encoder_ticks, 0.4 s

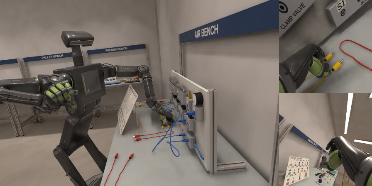R joints 59 111 -77 141 143 66 -49, 414 -457 417, 91 -28 -31, 25 -24 94, 14, tips 18 26 106, 17 68 108, 6 43 74, -10 40 66, -22 39 60. L joints 83 39 -126 95 -150 51 -68, 530 219 -3, 3 -6 -100, -96 -29 -1, 16, tips 17 -25 106, 17 -69 108, 6 -43 74, -10 -41 66, -21 -39 60. Torso joints 462. Base. Camera 842 -841 554, -42 87 -25, 91 41 -11
2720,3314,1170,3657,3670,2795,1486,14,18,26,106,17,68,108,6,43,74,-10,40,66,-22,39,60,2995,2488,616,3127,338,2625,1275,16,17,-25,106,17,-69,108,6,-43,74,-10,-41,66,-21,-39,60,462,0,0,2048

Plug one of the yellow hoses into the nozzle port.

2721,3313,1172,3656,3672,2794,1484,15,18,26,107,17,68,108,6,43,74,-10,40,66,-22,39,60,2977,2447,626,3082,352,2622,1274,16,17,-25,106,17,-69,107,6,-43,75,-10,-41,66,-21,-39,60,461,0,0,2048
